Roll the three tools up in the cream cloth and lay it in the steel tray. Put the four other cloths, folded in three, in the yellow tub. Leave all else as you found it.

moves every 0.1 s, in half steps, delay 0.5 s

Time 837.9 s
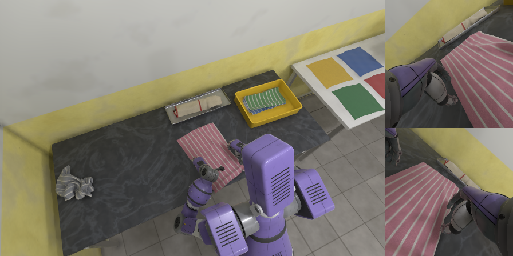C561 R559808375498600503447497585046t515516624i521577625m504578625r488578621e639791331 L508811351499600503547503412046t515483625i521422626m504422625r488422622e485797270

R479502541498502499500 L485500535500498500500
R474504550498504499500 L480504544498498499500
R468506559 L477506551498496499500
R467510563500504500500 L474508554498496499500
R466514564498506499500 L473512556500496500500
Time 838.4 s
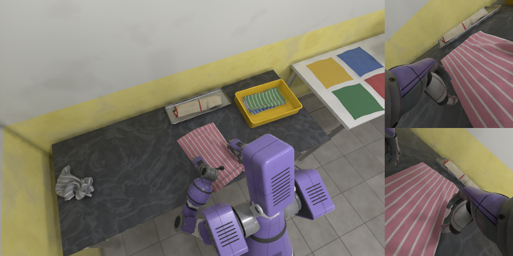C561 R558808377498600503447497585046t515516624i521577625m504578625r488578621e637791333 L507811353499600503548503412046t515484625i521422626m504422625r488422622e485796271

R469520563499508497500 L476516555501496498500
R471528558501508498500 L477524553499494497500
R473536552500508500500 L478530549498494499500
R480544538 L485538537
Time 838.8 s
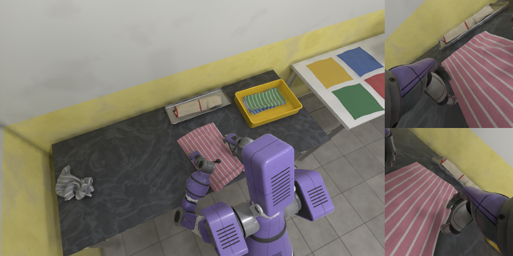C561 R552810389499600501450498586046t515516624i521577625m504578625r488578621e628790339 L502812364499600501550502413046t515483625i521422626m504422625r488422622e485795279

R490548522500502500500 L492540523502496501500
R496542511502502501500 L494534511
R498528506502502501500 L495524507
R497516501 L499514504
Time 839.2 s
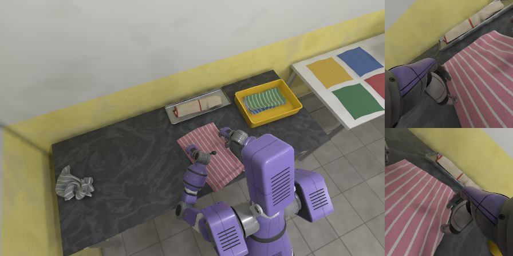C561 R545816402500600500455500589046t515516624i521577625m504578625r488578621e618789343 L497817375500600500553500415046t515483625i521422626m504422625r488422622e487793287

L500504500500500500500
hold
hold
hold
